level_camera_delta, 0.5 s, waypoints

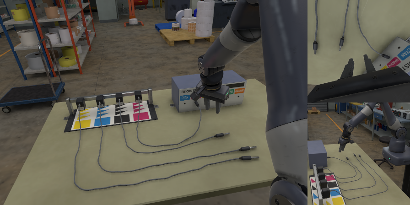R 216 445 662, 19 95 24, -79 0 62, 32. Base. Camera 545, -3 52 85, 100 5 0

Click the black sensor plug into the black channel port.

R518548447500566499500 B500500500
